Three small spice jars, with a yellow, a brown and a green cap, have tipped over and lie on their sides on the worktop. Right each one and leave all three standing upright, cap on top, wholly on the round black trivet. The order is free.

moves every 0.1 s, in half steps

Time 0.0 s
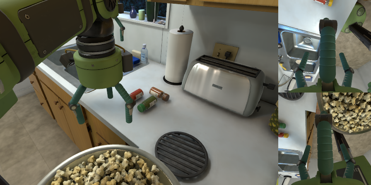C535 R478566317500600500504500400102e452521253 L464555423500600500504500400102e396507436

hold
L499500502
L497502508500498500500
R500500500 L494504517501496498500
L490508528499492497500
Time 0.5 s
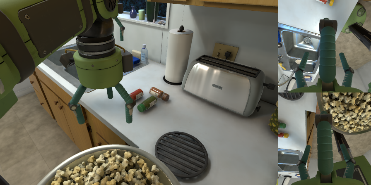C535 R478566317500600500504500400102e452521253 L463556425501600500505500400102e395507437

L484510541499488497500e474512514
L480516552499486497500e469516517
L475522559499484496500e464522519
L472532562498484495500e460534524
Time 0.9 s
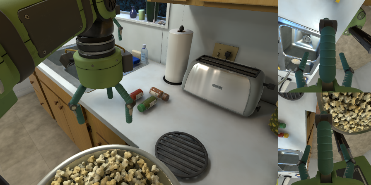C535 R478566317500600500504500400102e452521253 L459559435503600499514499401102e390511440

L469540565497482497500e459542526
L467552565494482498500e461548527
L468562561494482498500e463556527
L471574551494486500500
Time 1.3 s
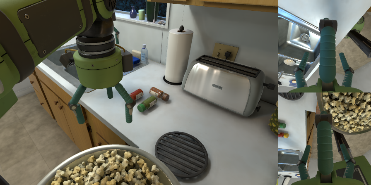C535 R478566317500600500504500400102e452521253 L454569446506600496525494403102e382520445

L478584539492488499500
L486592523491492501500e488576521
L497598508491496501500e496580518
L507600492493502502500e512582515
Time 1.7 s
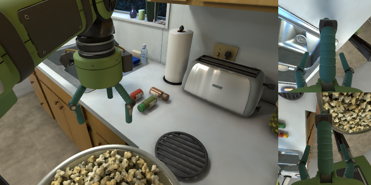C535 R478566317500600500504500400102e452521253 L451586450506599490530489405102e379533449

L519598477493506502500e521582512
L530592462495512502500
L539586448497516501500e544572503
L549576439500520500500e554566498
